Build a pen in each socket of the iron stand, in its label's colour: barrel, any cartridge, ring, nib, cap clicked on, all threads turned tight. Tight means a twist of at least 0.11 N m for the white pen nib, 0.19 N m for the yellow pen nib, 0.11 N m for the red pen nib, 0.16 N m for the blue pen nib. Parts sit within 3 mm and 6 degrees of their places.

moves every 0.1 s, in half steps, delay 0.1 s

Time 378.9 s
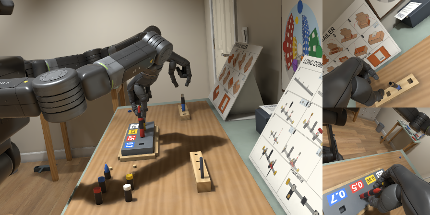C514 R477561492500600500445500583011t515528624i515565626m506543574r490540566l479539560e442528419 L515556572500600500400500500013t515473624i515433625m507457574r490460566l479461559e424528610

R497498497501514498500i501494500e495494483
R497498497501516498500t500505500i501494500
R498496499500516500500t500501500i500498500
R498498499500522500500t500505498i500494498m500500499r500500499l500500499
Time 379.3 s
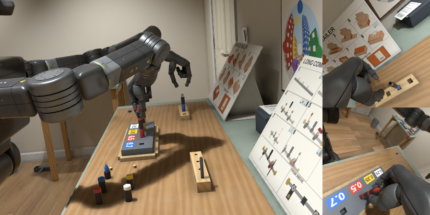C514 R477561492500600500454500589005t515532625i516560626m506543574r490540566l479539560e441528416 L515556572500600500400500500013t515473624i515433625m507457574r490460566l479461559e424528610

R500498497500554500500t501509497i501490496m500500497r500500497l501500497
R498498496500588500500t501512496i502489496
R497496497501602498500m500500497r500500497l501501497e465472431
R496496499501600498500t503513497i502490497m500500497r500500497l501500497e465448444
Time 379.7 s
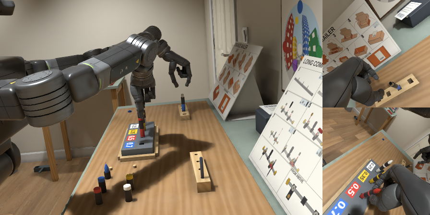C514 R477561492500600499496501600003t514532624i516558625m506544572r490540564l479539557e438527408 L515556572500600500400500500013t515473624i515433625m507457574r490460566l479461559e424528610

R496498499500596500500m500500497r500500497l501500498
R497498500500594500500m500500497r500500497l500500498
R497498500500594500500e492448504
R498498499501594498500t503511497i501488496m500500497r500500497l500500498e498442519
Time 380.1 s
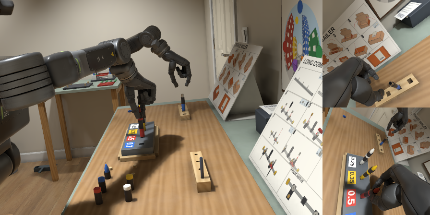C514 R477561492500600499559501581003t514533624i516559626m506544568r490540560l479539554e432517400 L515556572500600500400500500013t515473624i515433625m507457574r490460566l479461559e424528610

R498498499501594498500
R497498500502598501500t504511496m500500497r500501498l500501498e517458555
R499498502502608501500
R500498500500614500500e529466592
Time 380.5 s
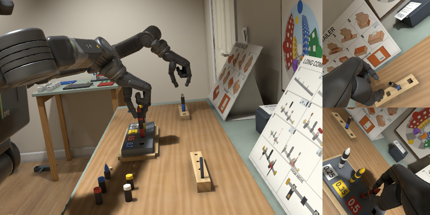C514 R477561492499600500596501527003t514533624i516558626m506544565r491541558l479540552e433507406 L515556572500600500400500500013t515473624i515433625m507457574r490460566l479461559e424528610

R498498499498618499500i502489496m500501498r499501499l500501499
R498498499499618502500e525480610
R497498500499618502500
R496498499499616502500r500501499l500501500e511488604
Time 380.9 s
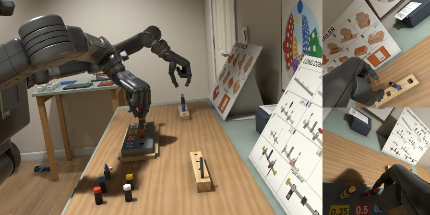C514 R478561492500600500585500448004t515533624i516558625m506545563r490542557l478541551e438501425 L515556572500600500400500500013t515473624i515433625m507457574r490460566l479461559e424528610

R493500499499614502500e497472606
R496496499500588500500e491468585
R497496500500546500500
hold
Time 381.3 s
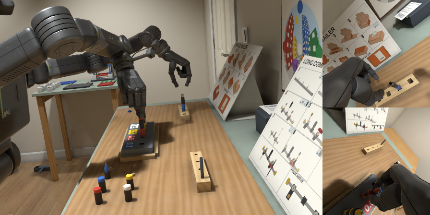C514 R477561492500600500533500406004t515533624i516558625m506545563r490542556l478542551e438496444 L515556572500600500400500500013t515473624i515433625m507457574r490460566l479461559e424528610

Rt503508498i501493498r500501500
Rt502505499i500496499m500500501r500500501
Rm500499503r500500502l501499502
Rt501504499i500497499m500500502l500499501
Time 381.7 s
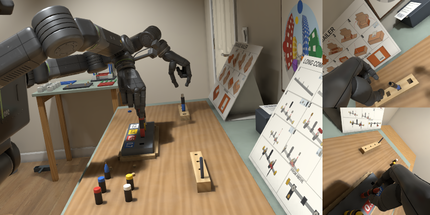C514 R477561492500600500532500405005t516532624i516559626m506545563r490543557l478542551e438496446 L515556572500600500400500500013t515473624i515433625m507457574r490460566l479461559e424528609

R497498500500494500500t500502500i500498500m500500499r500500499
R498498499500482500500t500499500i501500500l500501499
R500498497501444498500i500501500
R498498496501406498500t500498499i500501499e488480432
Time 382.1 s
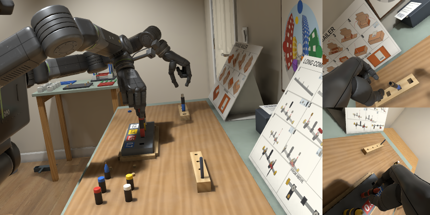C514 R477561492500600500541500409006t515531624i516560626m507545563r490542556l478542552e438496445 L515556572500600500400500500013t515473624i515433625m507457574r490460566l479461559e424528610

R497498497500386500500t501497500i500502500
R497498497500382500500t500496500i500503500e481492403
R498498499502380501500t500498500i499505500m500500502r500499502l500499502
R497496497502380501500m500497504r500499504l500498503
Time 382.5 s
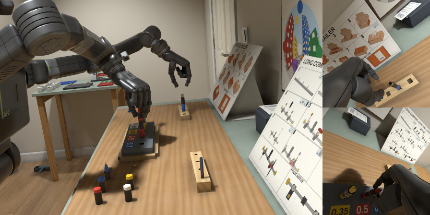C514 R477562492499600500594500465011t516528624i516563626m507545563r490542556l478542551e436493429 L515556572500600500400500500013t515473624i515433625m507457574r490460566l479461559e424528609

R497498497500382500500m500499507l501497504e477534397
R497498497501386498500m500500504r500499506l501499504e473528412
R498498499503398500500i500499500m500500503
R501498498503410500500m500500502r500499505l500500503
